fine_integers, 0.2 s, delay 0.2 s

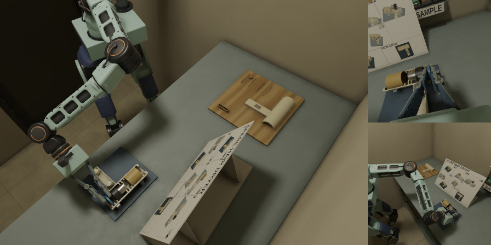R 654 -285 887, 77 27 -58, 33 -94 0, 10. Base. Camera 1102 -190 1770, -52 26 -82, 50 86 -5
65370,-28519,88651,-26271,-4480,-13532,1019,0,0,0

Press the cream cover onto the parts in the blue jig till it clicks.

65054,-28550,90357,-26262,-4488,-13529,1000,-4,26,-3
